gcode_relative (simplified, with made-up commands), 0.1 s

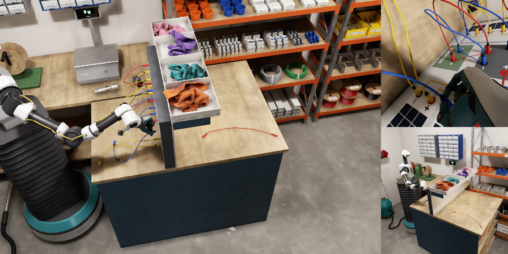R 563 -574 176, 42 -45 -79, 44 86 -26, 1, tips 16 35 106, 18 57 109, 7 46 61, -10 44 55, -22 43 49. Base. Camera -56 -1807 1691, 39 55 -73, 80 -60 -3

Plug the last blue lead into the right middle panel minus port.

G91 G1 X0.0 Y0.0 Z0.0 A0.0 B0.0 C0.0 S0.0
M100 (middle) 0.0 -1.0 0.9
